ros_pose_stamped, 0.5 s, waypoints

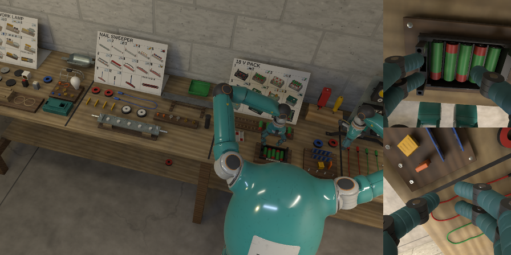R 424 -300 166, 0 0 -100, 91 -41 0, 15, tips 0 -17 145, 12 16 147, -12 16 147. L 405 42 92, 0 0 -100, 4 -100 0, 48, tips 0 34 145, 12 -32 147, -12 -32 147. Base. Camera -785 262 1485, 64 11 -76, 23 -97 6
right_pose: {position: {x: 0.4240, y: -0.3004, z: 0.1658}, orientation: {x: 0.839, y: 0.543, z: -0.001, w: 0.001}}
right_gripper: {position: 0.0152}
right_thumb: {thumb_x: 0.0000, thumb_y: -0.0168, thumb_z: 0.1454}
right_index: {index_x: 0.0115, index_y: 0.0155, index_z: 0.1467}
right_middle: {middle_x: -0.0115, middle_y: 0.0155, middle_z: 0.1467}
left_pose: {position: {x: 0.4046, y: 0.0417, z: 0.0924}, orientation: {x: 1.000, y: 0.018, z: -0.001, w: 0.001}}
left_gripper: {position: 0.0485}
left_thumb: {thumb_x: 0.0000, thumb_y: 0.0336, thumb_z: 0.1454}
left_index: {index_x: 0.0115, index_y: -0.0319, index_z: 0.1468}
left_middle: {middle_x: -0.0115, middle_y: -0.0320, middle_z: 0.1469}
base: {forward: 0.0000, left: 0.0000, turn_left: 0.000}

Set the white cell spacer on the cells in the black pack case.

right_pose: {position: {x: 0.4238, y: -0.3002, z: 0.1662}, orientation: {x: 0.840, y: 0.543, z: -0.001, w: 0.001}}
right_thumb: {thumb_x: 0.0000, thumb_y: -0.0172, thumb_z: 0.1454}
right_index: {index_x: 0.0115, index_y: 0.0154, index_z: 0.1468}
right_middle: {middle_x: -0.0115, middle_y: 0.0154, middle_z: 0.1468}
left_pose: {position: {x: 0.4513, y: 0.1813, z: 0.0813}, orientation: {x: 0.998, y: 0.067, z: -0.004, w: 0.002}}
left_gripper: {position: 0.1192}
left_thumb: {thumb_x: 0.0000, thumb_y: 0.0686, thumb_z: 0.1454}
left_index: {index_x: 0.0115, index_y: -0.0693, index_z: 0.1463}
left_middle: {middle_x: -0.0115, middle_y: -0.0686, middle_z: 0.1462}
base: {forward: 0.0000, left: 0.0001, turn_left: 0.000}
